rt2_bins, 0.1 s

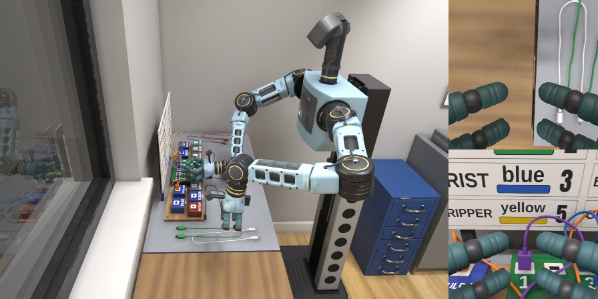R 602 -31 90, 100 2 -5, 2 -100 2, 20, tips 19 -18 109, 19 18 109, -19 19 109, -19 -19 109. L 438 379 137, 12 0 -99, 0 -100 0, 23, tips 19 19 110, 19 -19 109, -19 -19 109, -19 20 109. Base. Camera 524 1173 854, -7 -87 -48, -100 6 4

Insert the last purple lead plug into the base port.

0 116 126 133 130 133 134 209 128 128 128 128 128 128 128 127 128 128 128 128 128 122 127 124 128 128 203 128 128 128 128 128 128 128 128 128 128 128 128 128 128 128
